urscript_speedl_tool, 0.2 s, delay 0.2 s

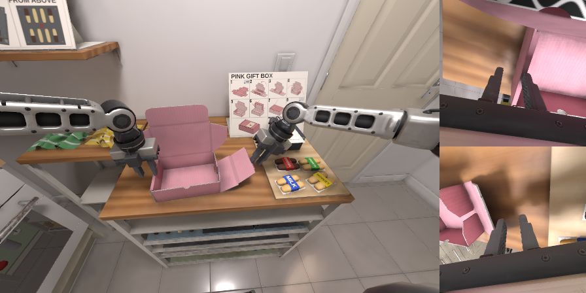R 132 398 364, -42 91 -6, 90 42 14, 22. L -234 382 301, 1 100 1, 99 -1 17, 32. Base. Head -10 42. Camera 464, 0 67 74, 100 0 0

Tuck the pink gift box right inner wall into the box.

speedl(in_tool([0.002, -0.128, 0.015, 0.09, -0.03, -0.03]), a=5) # right
rq_move(204) # right
speedl(in_tool([0.000, 0.000, 0.000, 0.00, 0.00, 0.00]), a=5) # left
rq_move(180) # left
set_base([0.000, 0.000, 0.00])
set_head([0.00, 0.00])
